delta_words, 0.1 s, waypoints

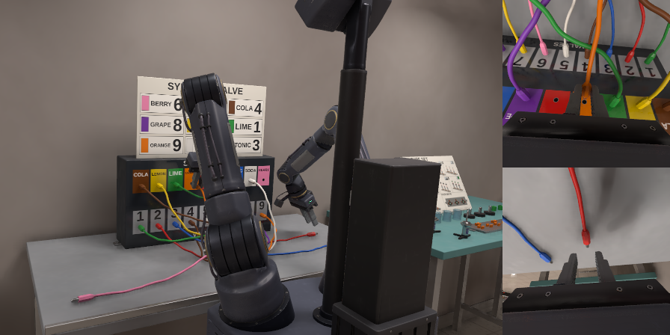R 248 414 1543, 46 85 26, -49 0 87, 29. L -163 264 1373, -27 85 46, -86 0 -51, 14. Base. Camera 475, 1 14 99, 100 -5 0

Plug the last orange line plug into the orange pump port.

R away 1 ccw 1 L left 2 up 1 away 3 tipaway 0 close 14 B500500500
